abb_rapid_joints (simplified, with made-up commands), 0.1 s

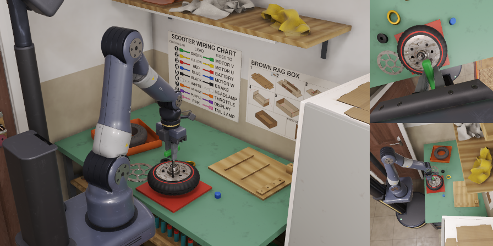R joints -13 22 111 0 47 12, 389 77 182, 1 0 -100, 2 -100 0, 15. Torso joints 552. Base. Camera -595 -1011 1060, 62 64 -45, 72 -70 -1
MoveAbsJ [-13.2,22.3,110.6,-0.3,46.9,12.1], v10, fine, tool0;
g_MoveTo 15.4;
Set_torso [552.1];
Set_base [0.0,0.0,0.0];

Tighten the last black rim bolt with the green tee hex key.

MoveAbsJ [-13.2,22.6,110.4,0.2,46.7,41.8], v20, fine, tool0;
g_MoveTo 0.0;
Set_base [0.2,0.0,0.0];
